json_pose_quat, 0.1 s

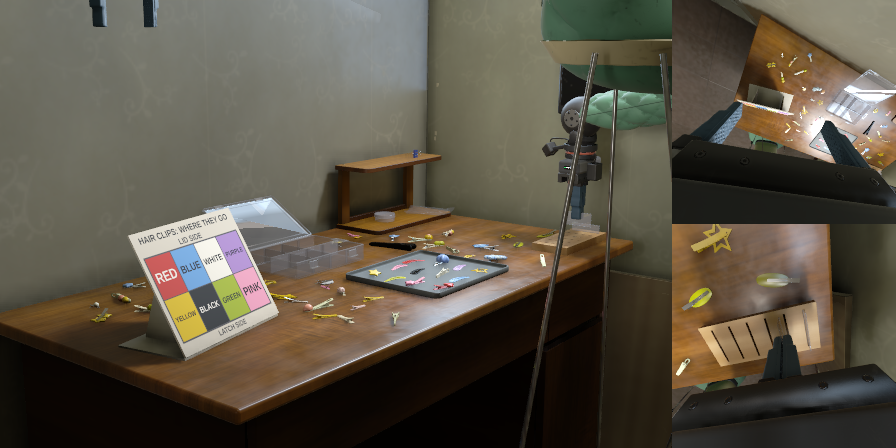R 317 -832 62, 0 0 -100, -22 -98 0, 1. L 849 -7 471, 0 0 -100, 0 -100 0, 110. Base. Camera -112 1153 450, 45 -87 -20, -89 -46 0
{"right": {"position": [0.317, -0.832, 0.062], "rotation": [0.001, 0.994, -0.111, 0.000], "gripper": 0.001}, "left": {"position": [0.849, -0.007, 0.471], "rotation": [0.001, -1.000, 0.000, 0.001], "gripper": 0.110}, "base": [0.000, 0.000, 0.000]}

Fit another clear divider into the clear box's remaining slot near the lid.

{"right": {"position": [0.348, -0.806, 0.083], "gripper": 0.000}, "left": {"position": [0.849, -0.006, 0.471]}}
